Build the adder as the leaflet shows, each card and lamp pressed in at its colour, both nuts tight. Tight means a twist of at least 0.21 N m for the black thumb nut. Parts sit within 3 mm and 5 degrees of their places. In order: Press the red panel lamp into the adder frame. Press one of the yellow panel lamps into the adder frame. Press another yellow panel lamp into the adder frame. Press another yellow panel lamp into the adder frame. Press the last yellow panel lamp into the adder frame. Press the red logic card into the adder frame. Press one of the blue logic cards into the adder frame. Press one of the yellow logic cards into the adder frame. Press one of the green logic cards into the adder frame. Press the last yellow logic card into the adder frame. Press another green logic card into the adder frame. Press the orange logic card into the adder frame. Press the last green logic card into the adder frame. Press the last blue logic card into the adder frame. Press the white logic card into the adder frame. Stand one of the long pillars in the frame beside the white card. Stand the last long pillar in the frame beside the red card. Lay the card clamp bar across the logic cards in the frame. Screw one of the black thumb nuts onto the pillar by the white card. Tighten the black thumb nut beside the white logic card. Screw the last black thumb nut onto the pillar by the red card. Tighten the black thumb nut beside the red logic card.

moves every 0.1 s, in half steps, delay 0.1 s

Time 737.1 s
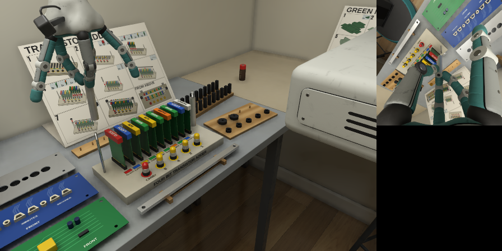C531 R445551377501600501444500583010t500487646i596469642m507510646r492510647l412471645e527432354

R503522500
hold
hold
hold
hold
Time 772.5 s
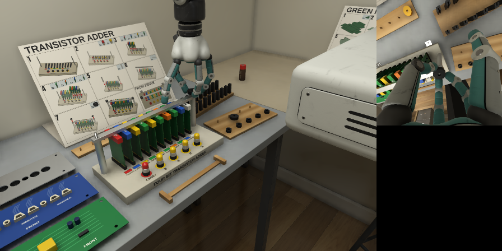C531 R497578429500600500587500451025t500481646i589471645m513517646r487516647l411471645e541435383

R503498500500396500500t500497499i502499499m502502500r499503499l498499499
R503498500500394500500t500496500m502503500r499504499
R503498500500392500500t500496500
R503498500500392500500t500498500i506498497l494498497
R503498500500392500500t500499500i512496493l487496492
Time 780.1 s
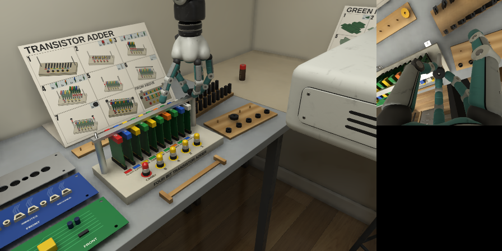C531 R498578429500600500585500448024t500480647i589471645m512516647r487516647l408470644e541435383

R503498500500408500500t500497499m502503499r499503499
R503498500500394500500t500495500i510497495m503505500r498505499l492497495
R503498500500392500500t500494500i513496492m503505500r498504499l489496493
R503498500500392500500t500497500i513496492m502502500r499502500l488496492
R503498500500392500500t500499500i513496491m500501500l490497492
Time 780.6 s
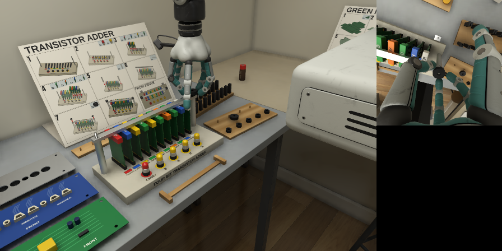C531 R498578429500600501596500527034t500475646i598468640m515520646r485520646l400467640e541435383

R503498500500392500500l491497493
R503498500500392500500i508497494l492497493
R503498500498392499500i506498495l494498495
R503498500498392499500
R503498500500392500500l498499498
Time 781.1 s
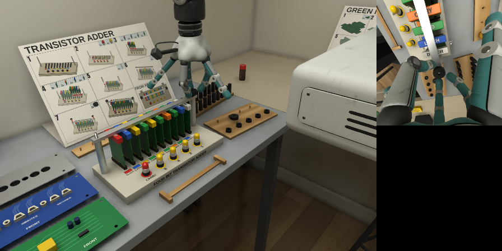C531 R498578429501600500520500598035t500475646i612463630m514521646r485520646l389464631e541435383

R503498500499392502500
R503498500500392500500l499500499
R503498500500392500500
R501498498500392500500
R503498500500394500500
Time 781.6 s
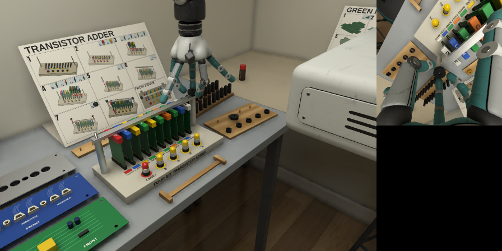C531 R498578429500600500429500570035t500475646i613463629m514521646r485520646l389464631e541435383

R503500500500392500500l498499498
R503498500500392500500
R503498500500392500500
R503498500500392500500l499500499
R503498500500392500500
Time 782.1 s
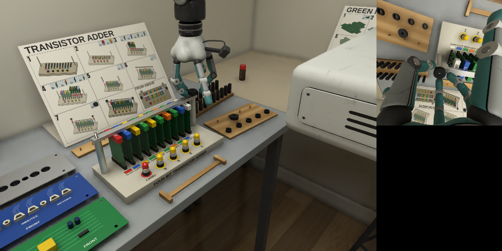C531 R498578429500600500402500479035t500475646i613463629m514521646r485520646l387463629e541435383

R501498498500392500500
R501498498500392500500
R503498500500392500500
R502498501500392500500
R502498501500392500500
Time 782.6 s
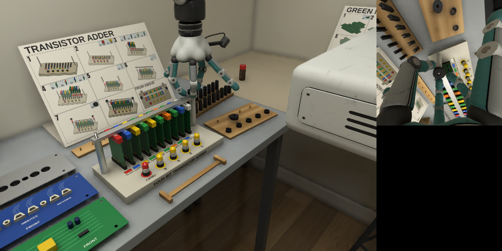C531 R498578429500600500456500410035t500475646i613463629m514521646r485520646l387463629e541435383

R503498500500392500500
R503498500500392500500
R503498500500396500500
R503500500500428500500
R503500500500470500500
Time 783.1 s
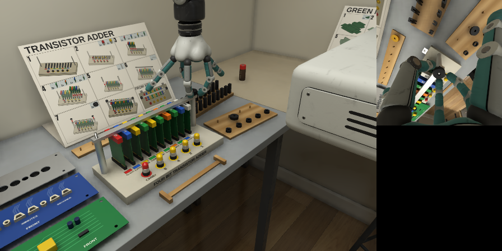C531 R498578429500600500551500414035t500475646i613463629m514521646r485520646l387463629e541435383

hold
hold
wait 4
R501500498499502502500t500502500m499498500r501498500
R501500498500504503500t500504500m498497500r503496500
R503498500502508501500m498497500
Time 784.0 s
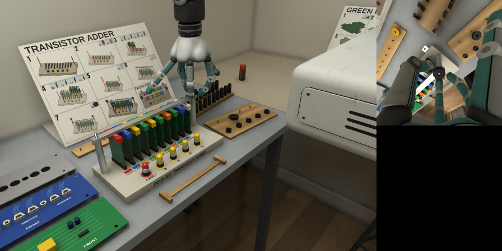C531 R497578429500600500552500414032t500476646i613463629m514520646r486519647l387463629e541435383

R503498500500518500500t500504500m498497500r503496500
R501498498500552500500t500504500m498496500r503496500
R502498501500588500500t500504501r500499500
R503498500500604500500t500499500m498496500
R503498500500608500500t500503498m497498498r503496498l501500501
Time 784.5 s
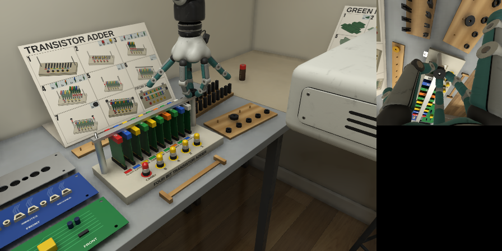C531 R497578429500600500508500400024t500481647i613463629m513516647r488517647l387463629e541435383

R503498500500608500500t500512492i497501503m491492494r508489493l504501504
R500498500499608502500t500522487i494502505m487487489r513483488l506502505
R500498500499608502500t500523486i493502506m485485488r513482487l506502506
R502498501500608500500i494502505l506502505
R503496500500606500500i494502505m485486488l506502505
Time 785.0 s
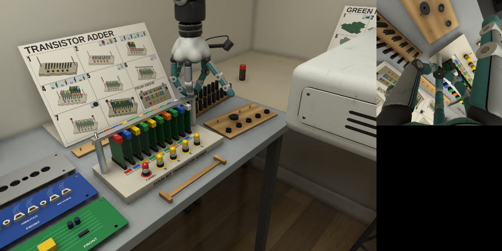C531 R498578429500600500415500447020t500482645i607465635m512514646r489515646l393465635e541435383

R501496498500606500500t500521487i494502505l506502505
R500496500500608500500i494502504l506502504
R502496501500608500500
R502496501500608500500
R502496501500608500500i495502503m485486488r514483488l504501503
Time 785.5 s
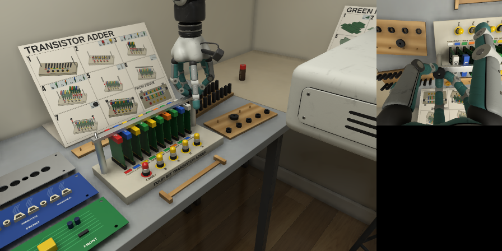C531 R498578429500600500405500532020t500482645i599468640m512514646r489515646l401468640e540435383

R502496501500608500500i494502504l506502503
R502496501500608500500l505501503
R502496501502608501500i496501502m484487488l501500500
R503496500502608501500i499500500l502501501
R503496500499608502500
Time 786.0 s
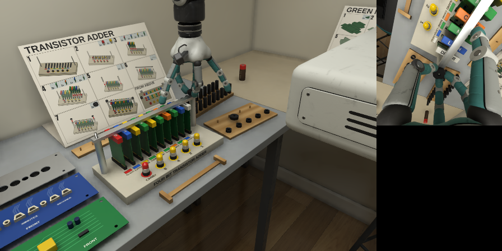C531 R497578429500600501475500597020t500482645i593470644m511514646r489515647l406469643e540435383

R502496501499608502500i499501500r515483487
R503496500500608500500t500520487i497501501l502501501
R503496500500606500500
R503496500500608500500
R503496500500608500500
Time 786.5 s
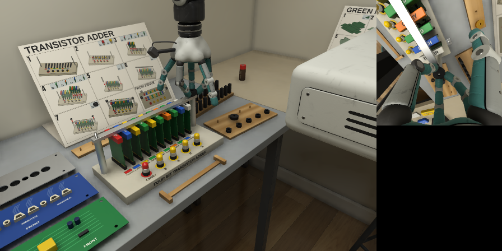C531 R497578429500600500574500567020t500482645i590471644m511515646r489515647l408470644e540435383

R503496500500608500500i499500501l502500501
R503496500502608501500
R503496500502608501500
R503496500500608500500
R503496500499606502500
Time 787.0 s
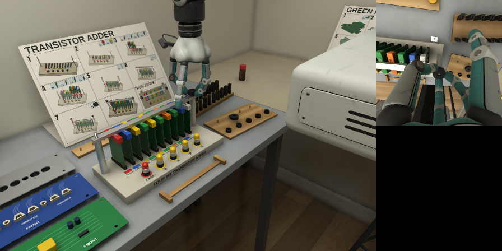C531 R497578429500600500597500475020t500483645i589471645m511515646r489515647l410470645e540435383

R503496500500580500500
R501496498500538500500
R501496498m484487488r516484486
hold
Rt500519488m486486488r515484487
Rt500510495m492494495r508492495
R503496500502496501500t500499500m499500500r500500501
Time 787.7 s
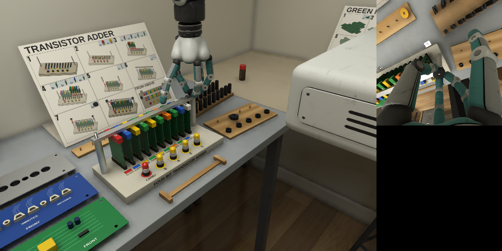C531 R498578429500600500581500442020t500483645i589471645m511515646r489515647l410470645e540435384

R503496500502492501500m500501500r499500500
R501496498500488500500r500501500
R501498498500464500500t500500499m500500499r500501499
R503500500500426500500t500499499m500501499r500501499
R503498500500400500500t500496500m502502499r498503499
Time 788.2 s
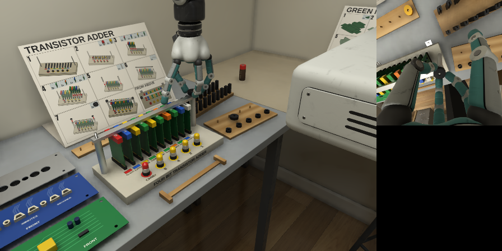C531 R497578429500600500592500460025t500480645i589471645m512517646r487517647l410470645e541435383

R503498500500394500500t500496500r499503499
R503498500500392500500
R503498500500392500500t500499500i507498496r499502500l493498496
R503498500500392500500t500500501i513496492m500501501l487496492
R503498500500392500500t500499501i518494489m500501501l487496492
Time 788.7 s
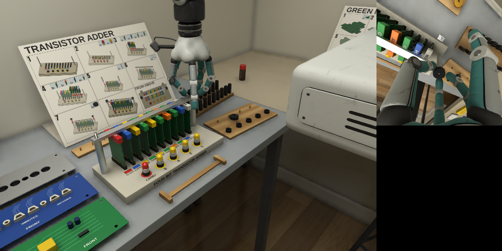C531 R497578429500600500584500554032t500476645i592470644m514519645r486520646l408470644e540435383

R503498500500392500500i515495490l487496491
R503498500500394500500i511496491l488496491
R503498500499394502500i507498494l491497492
R503498500499392502500l494498495
R503498500500392500500
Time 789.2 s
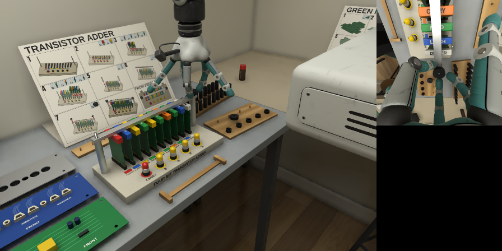C531 R497578429500600500501500600033t500476646i609464632m514520646r485520646l389464631e541435383

R503498500500392500500l497499497
R503498500500392500500
R503500500500394500500l499500499
R503500500502394501500i501500499l498500498
R500498500502392501500
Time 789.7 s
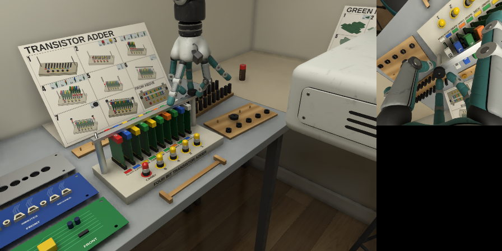C531 R498578429500600500417500556033t500475646i612464630m514520646r485520646l389464631e541435383

R503498500500392500500
R503498500500392500500l497499497
R503498500500392500500i502499498
R503498500500392500500
R503498500500392500500
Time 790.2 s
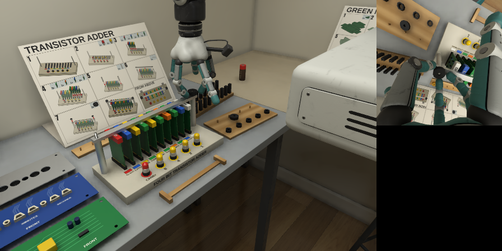C531 R497578429500600500408500461033t500475646i612464630m514520646r485520646l388464630e541435383

R503498500502394501500i501500499l498499498
R503498500502394501500
R503498500500392500500
R503498500500392500500l500500499
R501498498500392500500i502499498
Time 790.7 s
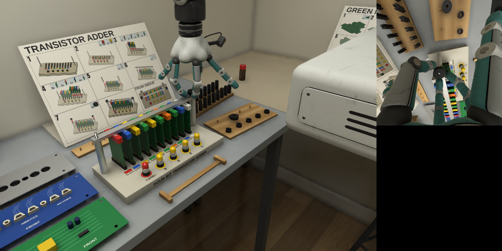C531 R498578429500600500482500402033t500475646i611464631m514520646r485520646l387463629e541435383

R503498500502392501500
R503498500502406501500l497499497
R503498500500446500500i500500499l496499496
Rl496499496
R503498500500498500500
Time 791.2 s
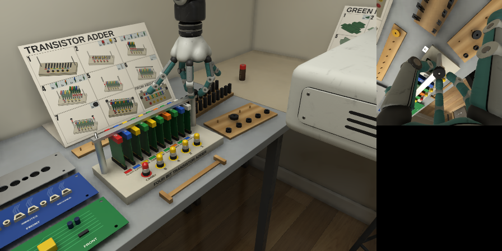C531 R498578429500600500553500415033t500475646i612464630m514520646r485520646l389464631e541435383

R503498500l498499498
Rt500502500m499498500r501498500
R503498500500504500500t500505500i501500500m497496500r503496500
R502498501500506500500
R502498501500510500500t500505500m497496500r503496500
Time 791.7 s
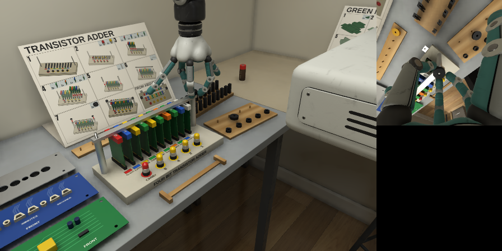C531 R498578429500600500552500414028t500478646i613463628m513518647r487518647l389464631e541435383

R501498498500524500500t500505500m497496500r503496500
R501498498500556500500t500502499i499500501m499498499r501498499
R503500500500586500500t500511493i497501503m493492494r505491494l500500499
R503500500500600500500t500519487i494502505m488486489r510485489l503501502
R503498500500602500500t500523485i493502506m486484487r512482487l506502505
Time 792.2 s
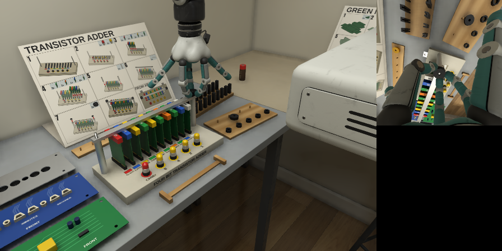C531 R497578429500600500497500400021t500482646i611464631m512515646r489516646l392465633e540435383

R503496500500602500500i494502505r511483489l506502504
R503496500502604501500i494502505l504501503
R501496498502604501500t500521487i494502505m486485488
R501496498500602500500i494502504l499500500
R501496498500602500500i495502504l499500499
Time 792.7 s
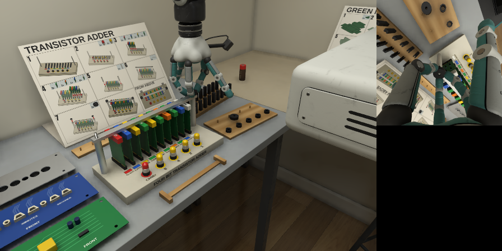C531 R498578429500600500417500444020t500482645i602467639m512514646r489515646l401468641e541435383

R501496498500602500500
R503496500499602502500i496501502l501500500
R502496501499602502500i499500500r512484488l504501502
R502496501500602500500m486485488l505502503
R501496498500602500500i498501501l505502503
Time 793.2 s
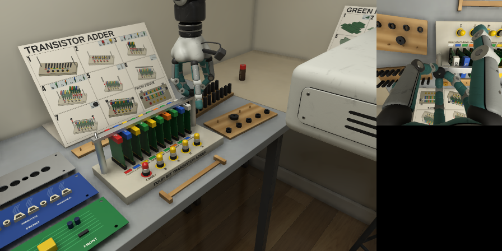C531 R498578429500600500406500534020t500482645i598468641m512514646r489515646l403469641e541435383

R501496498500604500500i495501503l505502503
R502496501500598500500
R500496500500578500500
R501496498502560501500i498501501m484487488r510483489l502500501
R500496500502552501500
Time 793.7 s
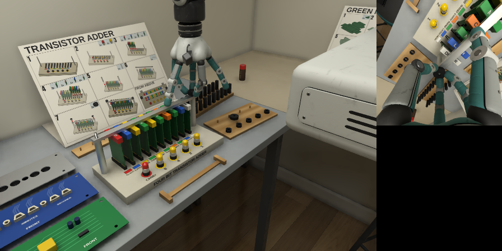C531 R498578429500600500457500590020t500482645i593470644m512514646r490516645l408470644e540435383

R500496500500550500500
R502496501499550502500
R502496501499550502500
R503496500500552500500i499500500m485486488r512484488
R503496500500552500500
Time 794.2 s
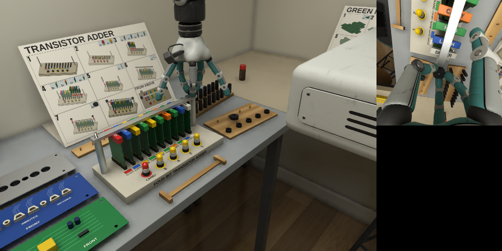C531 R498578429500600500502500600020t500482645i592470644m511514646r489515646l409470645e540435383

R503496500502550501500
R502496501502550501500i498501501
R502496501500552500500
R502496501500552500500
R502496501500550500500
